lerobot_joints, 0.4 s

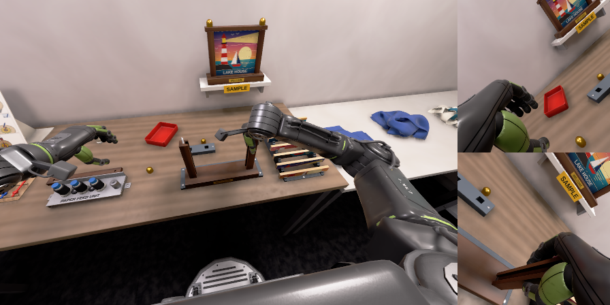R joints 67 38 -63 121 40 -106 61, 472 -151 152, 1 -17 -98, 100 1 1, 23, tips 13 28 124, 21 65 126, 4 66 125, -12 59 122, -28 61 110. L joints 87 89 -84 134 50 -42 49, 458 292 223, 41 -10 -91, -88 21 -42, 49, tips 14 -15 124, 20 -78 126, 4 -79 125, -12 -79 122, -28 -81 109. Torso joints 435. Base. Camera 100 -11 552, 66 -10 -74, -15 -99 0
{"right_j1.pos": 67.1, "right_j2.pos": 37.6, "right_j3.pos": -62.5, "right_j4.pos": 121.2, "right_j5.pos": 40.2, "right_j6.pos": -105.6, "right_j7.pos": 61.1, "right_grip.pos": 24, "right_thumb_x.pos": 13.5, "right_thumb_y.pos": 28.1, "right_thumb_z.pos": 123.8, "right_index_x.pos": 21.2, "right_index_y.pos": 65.2, "right_index_z.pos": 125.6, "right_middle_x.pos": 4.1, "right_middle_y.pos": 66.3, "right_middle_z.pos": 125.5, "right_ring_x.pos": -12.3, "right_ring_y.pos": 59.4, "right_ring_z.pos": 121.8, "right_little_x.pos": -28.0, "right_little_y.pos": 61.4, "right_little_z.pos": 109.6, "left_j1.pos": 87.3, "left_j2.pos": 89.4, "left_j3.pos": -84.1, "left_j4.pos": 133.5, "left_j5.pos": 49.9, "left_j6.pos": -42.1, "left_j7.pos": 49.4, "left_grip.pos": 51, "left_thumb_x.pos": 14.5, "left_thumb_y.pos": -14.9, "left_thumb_z.pos": 124.1, "left_index_x.pos": 20.5, "left_index_y.pos": -78.1, "left_index_z.pos": 125.6, "left_middle_x.pos": 3.8, "left_middle_y.pos": -78.8, "left_middle_z.pos": 124.9, "left_ring_x.pos": -12.4, "left_ring_y.pos": -78.9, "left_ring_z.pos": 121.7, "left_little_x.pos": -28.0, "left_little_y.pos": -81.3, "left_little_z.pos": 108.8, "t1.pos": 434.6, "forward.pos": 0.0, "left.pos": 0.0, "turn_left.pos": 0.0}

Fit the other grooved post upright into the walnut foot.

{"right_j1.pos": 66.9, "right_j2.pos": 37.4, "right_j3.pos": -62.7, "right_j4.pos": 121.2, "right_j5.pos": 39.9, "right_j6.pos": -105.6, "right_j7.pos": 61.3, "right_grip.pos": 31, "right_thumb_x.pos": 13.1, "right_thumb_y.pos": 23.2, "right_thumb_z.pos": 123.8, "right_index_x.pos": 21.1, "right_index_y.pos": 69.8, "right_index_z.pos": 125.7, "right_middle_x.pos": 4.0, "right_middle_y.pos": 70.9, "right_middle_z.pos": 125.6, "right_ring_x.pos": -12.3, "right_ring_y.pos": 64.4, "right_ring_z.pos": 121.8, "right_little_x.pos": -28.0, "right_little_y.pos": 66.4, "right_little_z.pos": 109.6, "left_j1.pos": 87.2, "left_j2.pos": 89.4, "left_j3.pos": -84.1, "left_j4.pos": 133.5, "left_j5.pos": 49.9, "left_j6.pos": -42.1, "left_j7.pos": 49.4, "left_grip.pos": 51, "left_thumb_x.pos": 14.6, "left_thumb_y.pos": -14.7, "left_thumb_z.pos": 124.1, "left_index_x.pos": 20.5, "left_index_y.pos": -78.0, "left_index_z.pos": 125.6, "left_middle_x.pos": 3.9, "left_middle_y.pos": -78.8, "left_middle_z.pos": 124.9, "left_ring_x.pos": -12.4, "left_ring_y.pos": -78.6, "left_ring_z.pos": 121.7, "left_little_x.pos": -27.9, "left_little_y.pos": -81.3, "left_little_z.pos": 108.7, "t1.pos": 434.7, "forward.pos": 0.0, "left.pos": 0.0, "turn_left.pos": 0.0}
